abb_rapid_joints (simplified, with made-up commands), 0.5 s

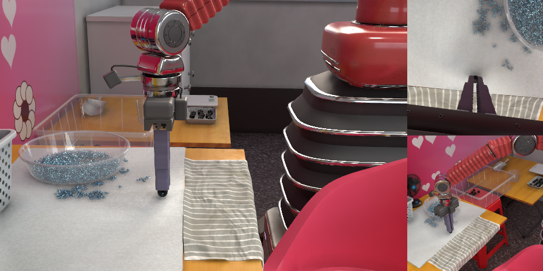R joints -45 82 39 0 60 -136, 565 537 135, 0 0 -100, 1 -100 0, 8. Camera 474 1390 504, 2 -95 -31, -100 -2 1
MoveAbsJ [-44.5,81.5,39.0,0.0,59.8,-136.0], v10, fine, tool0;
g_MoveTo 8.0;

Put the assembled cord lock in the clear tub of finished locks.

MoveAbsJ [-44.0,78.6,41.8,0.0,59.9,-136.5], v50, fine, tool0;
g_MoveTo 0.0;
